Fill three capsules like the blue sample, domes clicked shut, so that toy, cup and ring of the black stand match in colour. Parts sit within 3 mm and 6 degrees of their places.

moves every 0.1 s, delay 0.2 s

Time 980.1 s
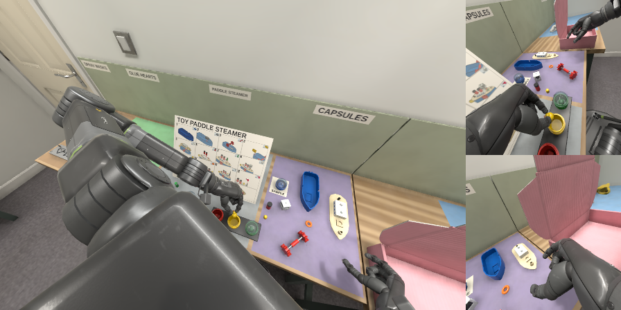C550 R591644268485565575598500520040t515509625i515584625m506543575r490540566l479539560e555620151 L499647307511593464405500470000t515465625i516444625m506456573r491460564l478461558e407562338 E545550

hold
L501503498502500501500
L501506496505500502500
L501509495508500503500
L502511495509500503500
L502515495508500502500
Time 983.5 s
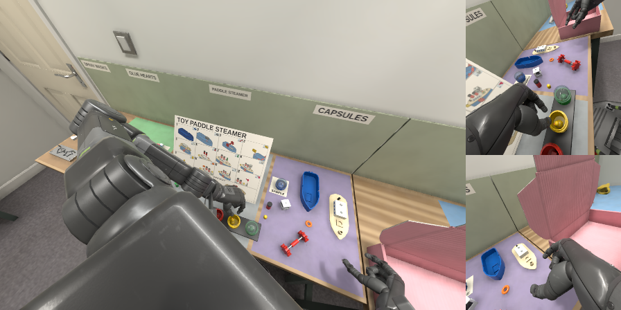C550 R591644268485565575598500520040t515509625i515584625m506543575r490540566l479539560e555620151 L500652308506598480404500470003t515467625i516441625m506456574r491460566l479461560e409570339 E545550

Li500499500
hold
L501500500
hold
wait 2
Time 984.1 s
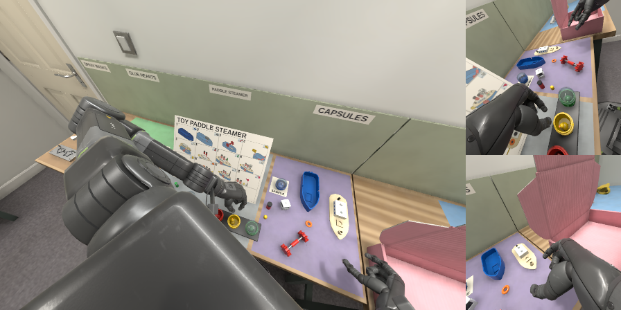C550 R591644268485565575598500520040t515509625i515584625m506543575r490540566l479539560e555620151 L501651310506598480404500470004t515467625i516440625m506456574r491460566l479461560e409569339 E545550

L501501501
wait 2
L501499500
hold
L500499500499499499500t500506500i499494500
L498498500496496498500t500511500i499489500
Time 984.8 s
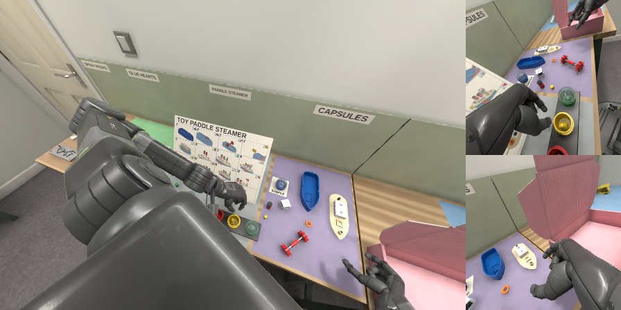C550 R591644268485565575598500520040t515509625i515584625m506543575r490540566l479539560e555620151 L501651310506598480404500470004t515467625i516440625m506456574r491460566l479461560e409569339 E545550

L496497499492494497500t500516500i499484500
L495497499489492496500t500517500i500483500
L494497499489492495500t500514500i500486500
L495498499491493496500
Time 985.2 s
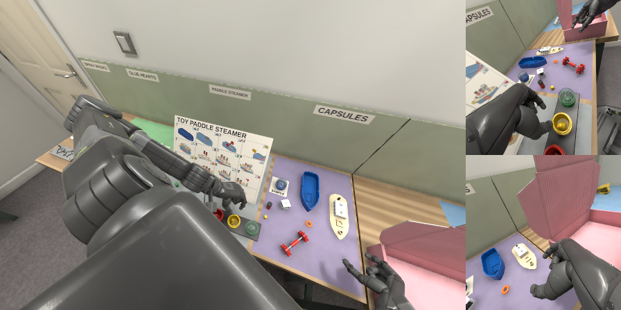C550 R591644268485565575598500520040t515509625i515584625m506543575r490540566l479539560e555620151 L500650310510596474406500466019t515477625i515429625m506456574r491460566l479461560e408567338 E545550

L497499499493495497500
L499500500496497498500
L500500500498498499500
L501499500
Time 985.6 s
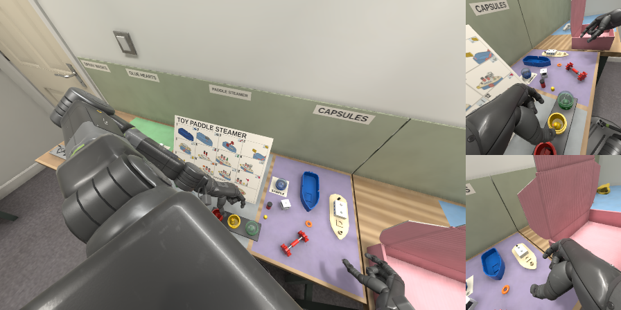C550 R591644268485565575598500520040t515509625i515584625m506543575r490540566l479539560e555620151 L498649309519591463410500456039t515490625i515416625m506456574r491460566l479461560e406562337 E545550

hold
hold
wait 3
L502499500
hold
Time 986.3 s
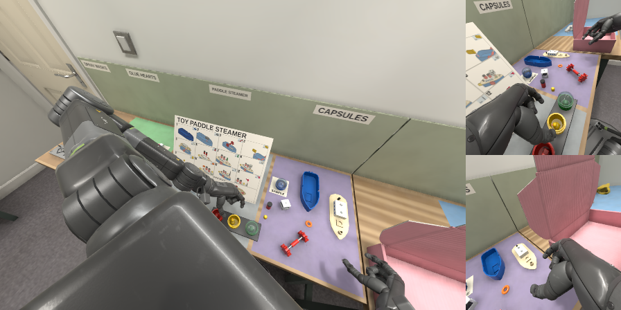C550 R591644268485565575598500520040t515509625i515584625m506543575r490540566l479539560e555620151 L498649309520590461411501454040t515491625i515416625m506456574r491460566l479461560e406561337 E545550

hold
hold
L502506496
L502514492
L502520490
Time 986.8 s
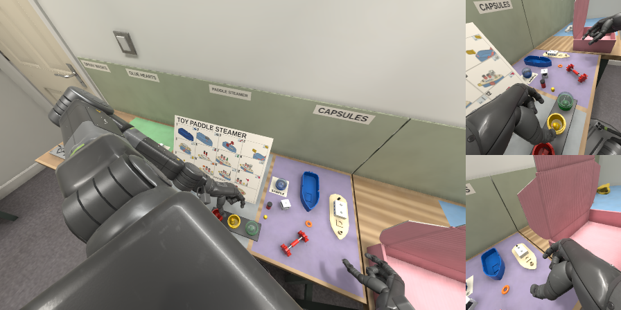C550 R591644268485565575598500520040t515509625i515584625m506543575r490540566l479539560e555620151 L498649309520590461411501454040t515491625i515416625m506456574r491460566l479461560e406562337 E545550

L502522490
L502520492
L501517497499500501500
L501512500
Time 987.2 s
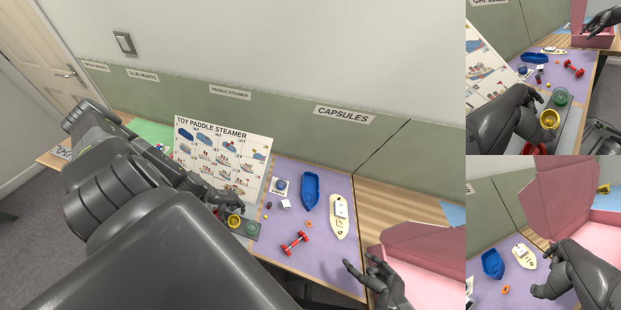C550 R591644268485565575598500520040t515509625i515584625m506543575r490540566l479539560e555620151 L498657304520590461411501454040t515491625i515416625m506456574r491460566l479461560e407570337 E545550

L501507500
Le502501502
hold
hold
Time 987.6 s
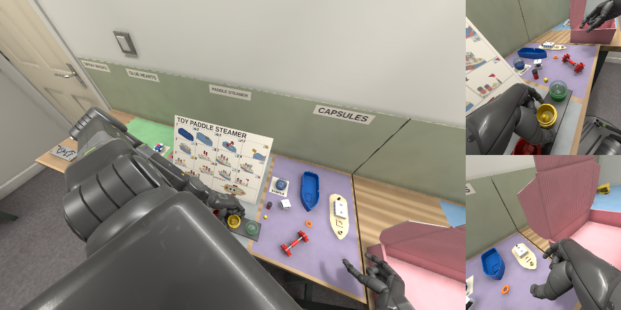C550 R591644268485565575598500520040t515509625i515584625m506543575r490540566l479539560e555620151 L498663303520590460411500454040t515491625i515416625m506456574r491460566l479461560e408575336 E545550

hold
Lt500498500i500503500
Lt500496500i500505500
Li500505500
Lt500496500i500505500
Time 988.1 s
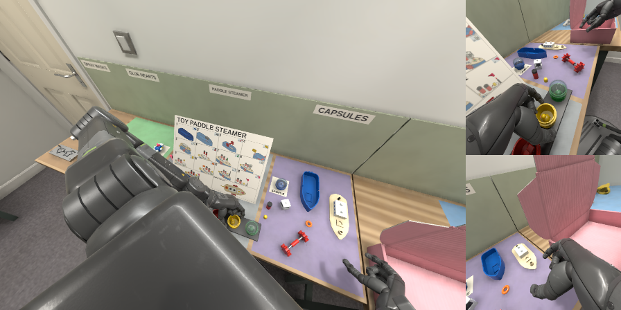C550 R591644268485565575598500520040t515509625i515584625m506543575r490540566l479539560e555620151 L498663303520590461411500454038t515490625i515417625m506456574r491460566l479461560e409575337 E545550

Li500505500
Lt500497500i500505500
Lt500496500i499500500
Lt500496500i500499500
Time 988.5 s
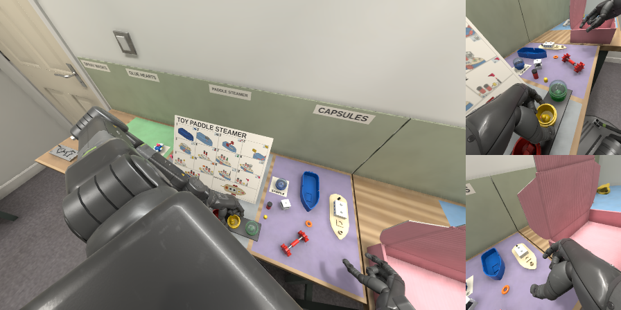C550 R591644268485565575598500520040t515509625i515584625m506543575r490540566l479539560e555620151 L498663303520590461411500454031t515485625i515423625m506456574r491460566l479461560e409575337 E545550

Lt500499500i500502500
Lt500496499i501508499m500500499r499500499l500500499
Lt501492498i502513498m500500497r499500497l500500497
Lt501489498i502513498
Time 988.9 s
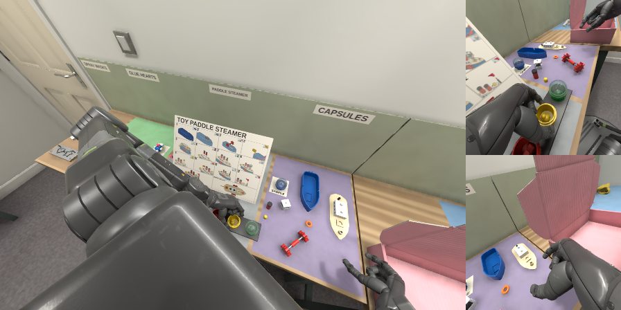C550 R591644268485565575598500520040t515509625i515584625m506543575r490540566l479539560e555620151 L498663303520590461411500454030t515484625i515422625m506456574r491460566l479461560e409575337 E545550

Lt501488498m500500497r500500497l501500497
L501497500m500500497r500500497l501499498
L501494500m500500497l501499498
L501492501i500512498m500500497r500500497l500500498
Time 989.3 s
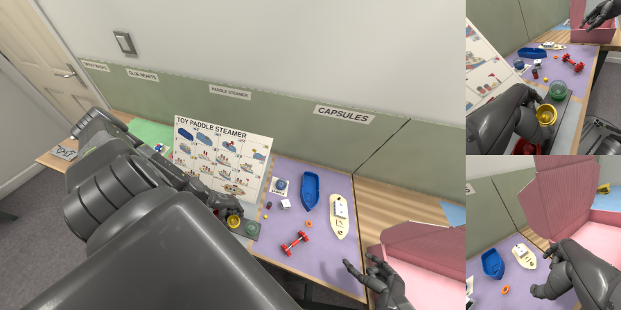C550 R591644268485565575598500520040t515509625i515584625m506543575r490540566l479539560e555620151 L498663303520590461411500454028t515483624i516425625m506456570r490460562l479461556e409575337 E545550

L502492501500500501500
L504495501500499507500m500500497r500499497l500500498
L506498501499499513500
L504499500499501510500m500500497r500499498l500499498
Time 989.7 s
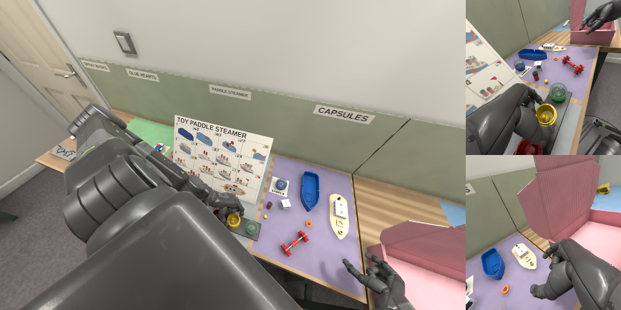C550 R591644268485565575598500520040t515509625i515584625m506543575r490540566l479539560e555620151 L498660304518590461411498454028t515483624i515425625m506456567r490460559l479460554e408573337 E545550

L502499499
L501500500500500501500
Lm500499499r500499499l500499499
hold
